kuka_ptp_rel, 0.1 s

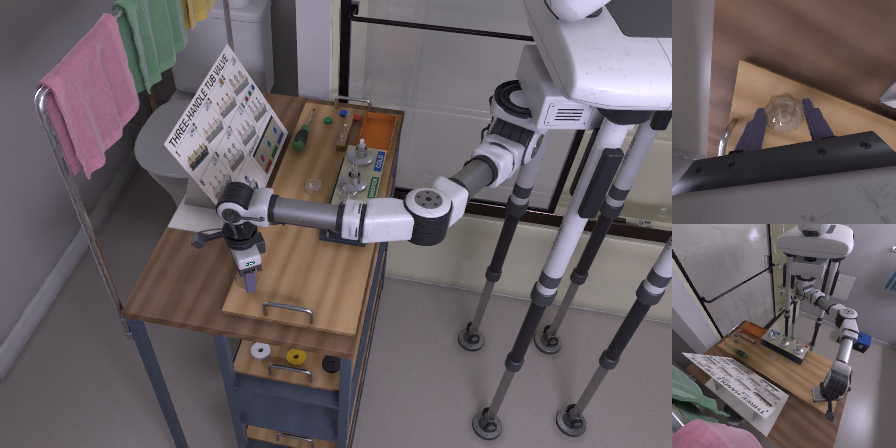R joints -55 93 90 65 87 91 -32, 834 252 44, 0 0 -100, 38 -92 0, 50. Torso joints 596. Camera 663 1103 1096, -2 -69 -72, -100 1 2

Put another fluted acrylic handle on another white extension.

PTP_REL {A1 -0.01, A2 -0.01, A3 -0.06, A4 0.03, A5 0.08, A6 0.03, A7 11.14}
GRIP(44.4)
